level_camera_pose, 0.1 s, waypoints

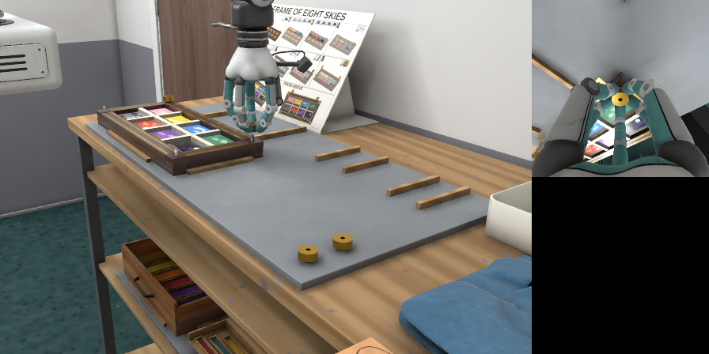R -26 289 1054, -1 100 0, -90 0 -44, 20, tips 0 -18 146, 18 -6 146, 10 14 146, -11 15 146, -18 -6 147. Base. Camera 369, 0 36 93, 100 0 0
R494572513499600500410500456020t500500500i500500500m500500500r500500500l500500500 B500500500

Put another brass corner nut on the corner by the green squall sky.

R494573513500600500410500457006t500508495i486505492m491489493r509490493l514504492
